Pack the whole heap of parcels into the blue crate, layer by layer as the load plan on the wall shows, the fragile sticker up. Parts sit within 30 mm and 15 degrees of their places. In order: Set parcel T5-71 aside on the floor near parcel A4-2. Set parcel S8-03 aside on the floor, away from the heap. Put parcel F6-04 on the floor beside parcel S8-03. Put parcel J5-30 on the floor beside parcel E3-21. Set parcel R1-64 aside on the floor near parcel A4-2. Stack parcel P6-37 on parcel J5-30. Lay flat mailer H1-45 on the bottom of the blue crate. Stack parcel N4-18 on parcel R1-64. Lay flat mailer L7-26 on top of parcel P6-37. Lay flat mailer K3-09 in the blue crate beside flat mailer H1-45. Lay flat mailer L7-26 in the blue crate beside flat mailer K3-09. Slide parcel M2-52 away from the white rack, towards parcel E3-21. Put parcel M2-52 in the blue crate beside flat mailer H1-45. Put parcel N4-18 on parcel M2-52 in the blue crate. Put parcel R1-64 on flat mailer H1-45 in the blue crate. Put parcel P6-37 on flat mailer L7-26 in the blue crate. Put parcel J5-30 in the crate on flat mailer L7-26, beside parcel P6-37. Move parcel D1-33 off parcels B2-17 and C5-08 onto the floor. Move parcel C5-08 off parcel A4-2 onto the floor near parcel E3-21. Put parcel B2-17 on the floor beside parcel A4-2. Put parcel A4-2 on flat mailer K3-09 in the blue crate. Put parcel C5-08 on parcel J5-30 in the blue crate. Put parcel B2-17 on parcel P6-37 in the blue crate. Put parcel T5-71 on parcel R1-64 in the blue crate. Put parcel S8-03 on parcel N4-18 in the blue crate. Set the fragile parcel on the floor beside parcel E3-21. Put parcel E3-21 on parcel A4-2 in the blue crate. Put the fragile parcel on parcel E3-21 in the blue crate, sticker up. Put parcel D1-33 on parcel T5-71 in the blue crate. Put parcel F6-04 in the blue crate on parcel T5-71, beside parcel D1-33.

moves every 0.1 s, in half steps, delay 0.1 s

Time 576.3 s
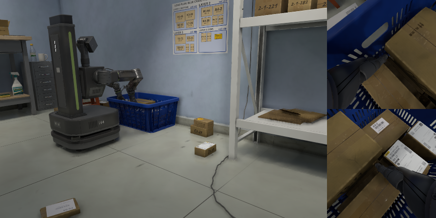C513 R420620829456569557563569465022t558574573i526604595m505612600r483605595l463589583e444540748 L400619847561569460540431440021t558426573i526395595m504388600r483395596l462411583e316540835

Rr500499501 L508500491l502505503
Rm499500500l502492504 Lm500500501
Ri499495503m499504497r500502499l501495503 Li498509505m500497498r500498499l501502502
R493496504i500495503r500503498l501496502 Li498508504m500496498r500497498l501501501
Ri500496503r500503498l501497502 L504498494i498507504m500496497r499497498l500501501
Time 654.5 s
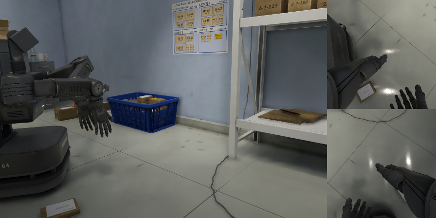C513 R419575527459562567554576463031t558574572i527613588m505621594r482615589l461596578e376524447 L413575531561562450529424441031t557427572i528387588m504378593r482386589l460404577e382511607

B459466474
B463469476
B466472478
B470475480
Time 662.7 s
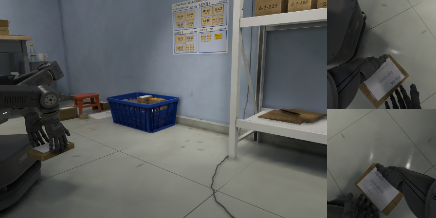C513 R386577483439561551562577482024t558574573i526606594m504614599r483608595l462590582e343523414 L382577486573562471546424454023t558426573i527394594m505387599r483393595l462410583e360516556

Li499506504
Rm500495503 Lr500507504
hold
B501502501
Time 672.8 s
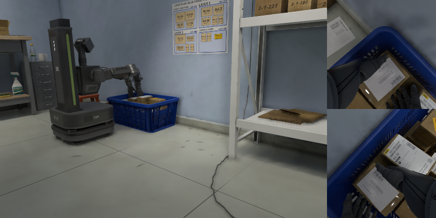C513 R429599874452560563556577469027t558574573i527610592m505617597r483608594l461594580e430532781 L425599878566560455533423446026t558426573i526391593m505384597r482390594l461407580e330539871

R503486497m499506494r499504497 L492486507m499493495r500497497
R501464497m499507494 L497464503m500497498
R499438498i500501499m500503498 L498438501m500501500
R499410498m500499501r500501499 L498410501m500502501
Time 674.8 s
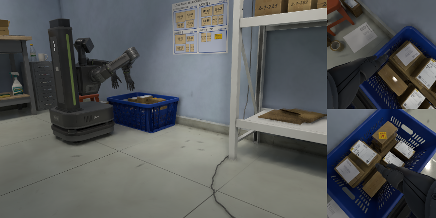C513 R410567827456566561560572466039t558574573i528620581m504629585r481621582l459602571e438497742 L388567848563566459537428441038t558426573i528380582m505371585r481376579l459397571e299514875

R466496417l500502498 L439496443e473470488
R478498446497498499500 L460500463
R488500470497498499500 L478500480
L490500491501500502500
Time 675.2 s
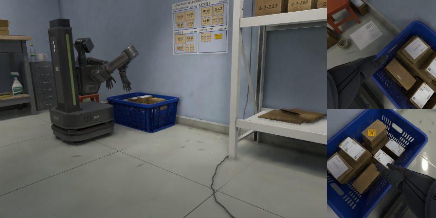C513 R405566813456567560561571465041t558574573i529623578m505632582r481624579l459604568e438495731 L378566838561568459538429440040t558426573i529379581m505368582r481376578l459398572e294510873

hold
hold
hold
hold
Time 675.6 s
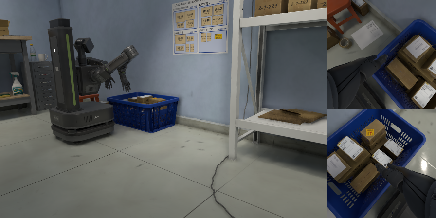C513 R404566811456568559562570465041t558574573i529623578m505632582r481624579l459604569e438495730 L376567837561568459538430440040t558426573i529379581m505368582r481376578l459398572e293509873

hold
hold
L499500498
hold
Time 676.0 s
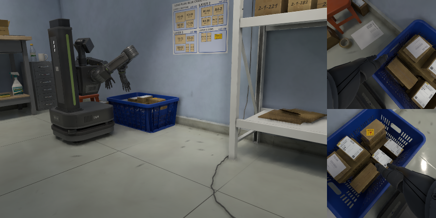C513 R404566811456568559562570465041t558574573i529623578m505632582r481624579l459604569e438495730 L376567837561568459539430440040t558426573i529379581m505368582r481376578l459398572e293509873

hold
hold
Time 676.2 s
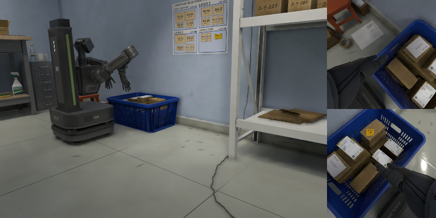C513 R404566811456568559562570465041t558574573i529623578m505632582r481624579l459604569e438495730 L376567837561568459538430440040t558426573i529379581m505368582r481376578l459398572e293509873

L499498498
done
